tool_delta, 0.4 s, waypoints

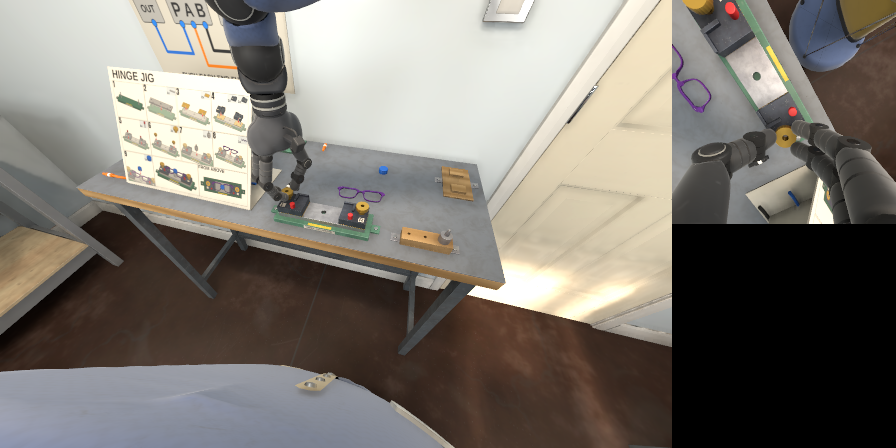R -119 345 424, 0 100 1, -76 0 -65, 18, tips 0 -21 176, 15 19 179, -15 20 178. Base. Camera 427, 0 75 66, 100 0 0

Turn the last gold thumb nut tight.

R502502500501500591485t500512496i500491497m500492497 B500500500
